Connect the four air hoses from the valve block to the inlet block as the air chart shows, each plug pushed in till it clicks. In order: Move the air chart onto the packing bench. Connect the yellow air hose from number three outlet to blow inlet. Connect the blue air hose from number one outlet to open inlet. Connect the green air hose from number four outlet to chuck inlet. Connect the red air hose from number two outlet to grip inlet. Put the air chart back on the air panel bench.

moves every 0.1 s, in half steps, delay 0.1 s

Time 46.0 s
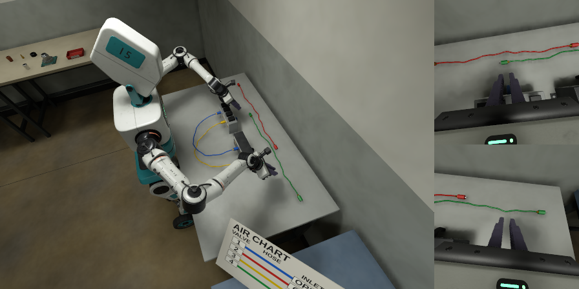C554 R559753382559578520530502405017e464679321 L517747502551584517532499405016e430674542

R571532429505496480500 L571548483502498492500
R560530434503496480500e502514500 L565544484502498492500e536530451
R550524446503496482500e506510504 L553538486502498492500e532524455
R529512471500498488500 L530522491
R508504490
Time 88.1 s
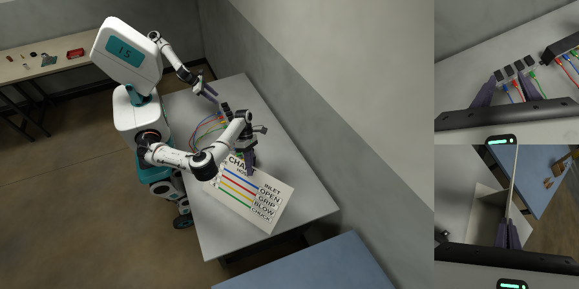C554 R519718367510579439449452429003e476653344 L478726504564577500499500400059e391656562

R486500542e507474538
R489502536
R489504528
R493504516
R500502506502502498500
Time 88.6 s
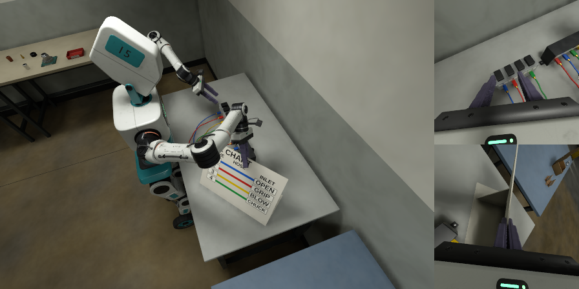C554 R515719376510578438450450429003e478650352 L478726504564577500499500400059e391656562

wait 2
R500502500502502498540
R500502500502502498540
R500502500502502498540
R500502500502502498540
R500502500502500498533
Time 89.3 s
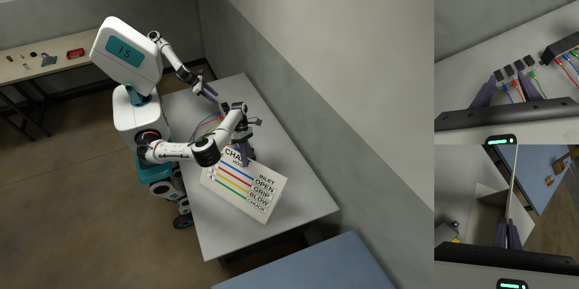C554 R515719377510578438449451429026e478650352 L478726504564577500499500400059e391656562

hold
R502494502
R510466510
R515436521e491462528
R515418525500496500500e483446533
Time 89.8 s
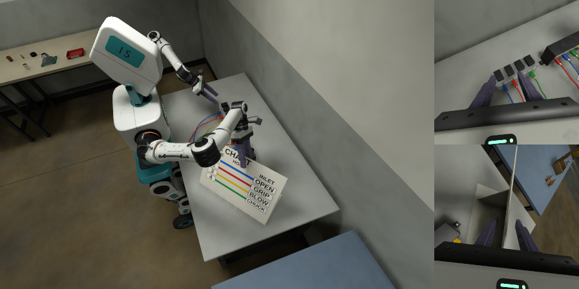C554 R517714378510579439449452429048e477646354 L478726504564577500499500400059e391656562

R511416522500488500500
R498442504500478500500
R487472483498468500500
R479488475498464500500
R477490475500464500500
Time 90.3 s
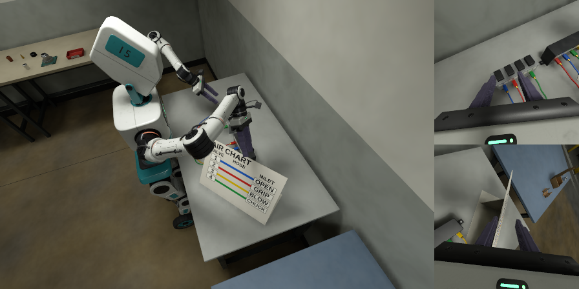C554 R517698380522578442464451420048e470639348 L478726504564577500499500400059e391656562

R479490479500468500500
R483492483500474500500
R490496492500486500500
R496500498500496502500
hold
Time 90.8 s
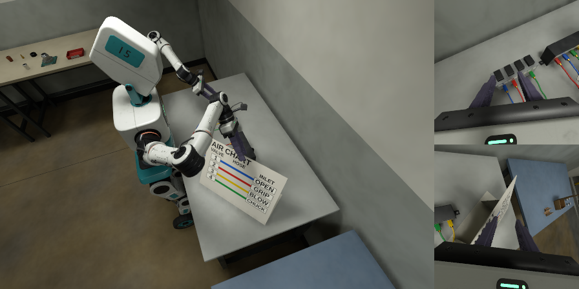C554 R512697375536578449484452414048e465641338 L478726504564577500499500400059e390656562

hold
R500500500
hold
hold
hold
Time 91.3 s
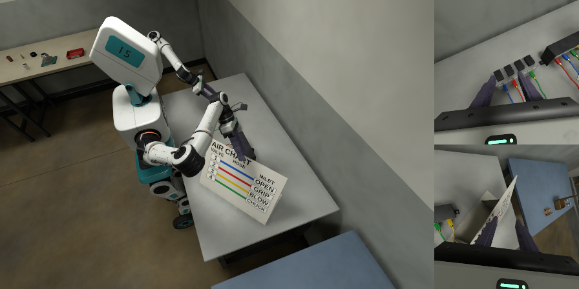C554 R512697375535579449484451414048e465641338 L478726504564577500499500400059e391656562

hold
hold
hold
hold
hold
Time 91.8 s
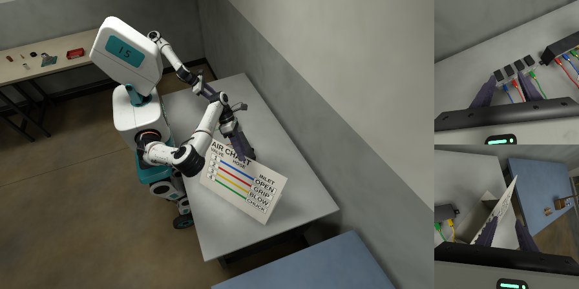C554 R512697375535579449484451414048e465641338 L478726504564577500499500400059e391656562

done
